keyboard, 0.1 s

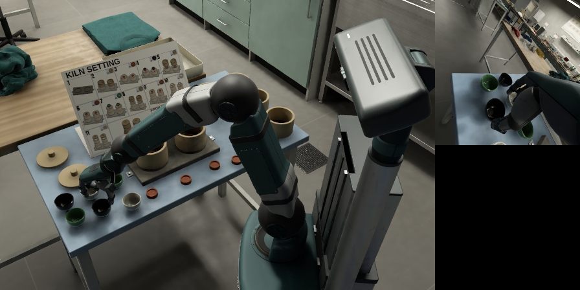R -344 929 822, -1 100 0, -94 0 33, 44, tips 15 6 124, 15 87 126, 7 43 74. Base. Camera 1006, 0 66 75, 100 0 0

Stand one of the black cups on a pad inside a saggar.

> f5 w1
